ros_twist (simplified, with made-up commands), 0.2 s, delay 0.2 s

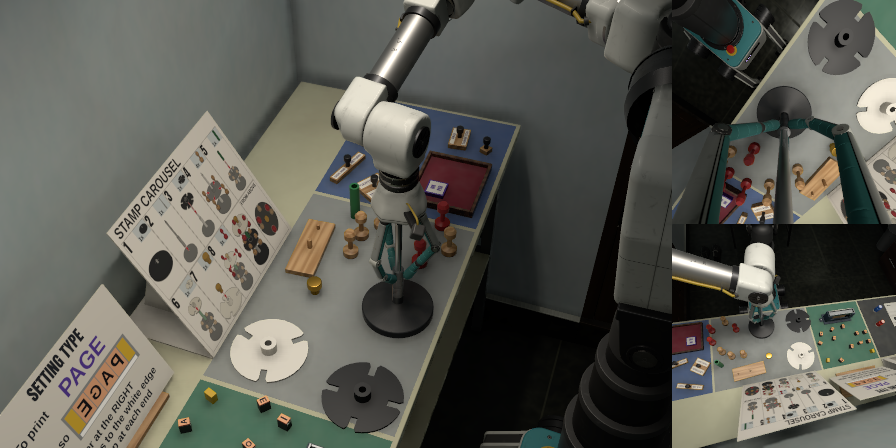R 397 -57 100, -1 0 -100, 98 18 0, 15, tips 0 -14 198, 12 6 199, -12 8 199. Base. Camera 74 830 1140, 31 -64 -70, -91 -40 -4

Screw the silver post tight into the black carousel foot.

twist: {linear: {x: 0.000, y: 0.002, z: 0.000}, angular: {x: 0.03, y: 0.00, z: -2.06}}
gripper: {position: 0.000}
thumb: {thumb_x: 0.000, thumb_y: 0.001, thumb_z: -0.005}
index: {index_x: -0.005, index_y: 0.000, index_z: -0.004}
middle: {middle_x: 0.006, middle_y: 0.001, middle_z: -0.005}
cmd_vel: {linear: {x: 0.000, y: 0.000}, angular: {z: 0.00}}
